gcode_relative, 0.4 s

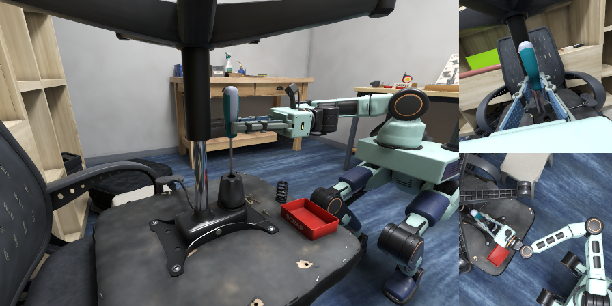R 699 -32 782, 100 -5 2, -5 -100 2, 21. Base. Camera 942 390 886, -45 -83 -33, -88 47 0

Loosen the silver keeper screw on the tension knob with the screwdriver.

G91 G1 X2.6 Y2.0 Z2.5 A0.5 B0.5 C-24.1 S0.0
